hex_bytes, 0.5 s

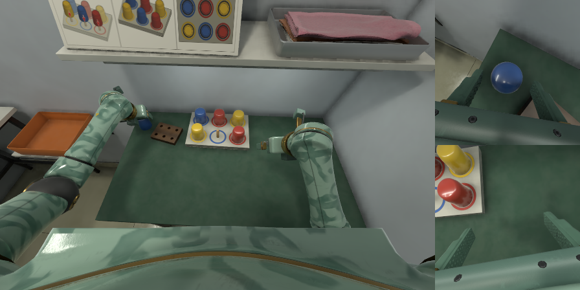R 207 475 294, -1 86 50, 100 -1 4, 110. L -348 540 478, -10 86 50, 98 0 20, 76. Base. Head 0 58. Camera 605, 0 85 53, 100 0 0

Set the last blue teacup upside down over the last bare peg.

8008008008008008000007FD7FE9A48007F67FF4E5800800800800800
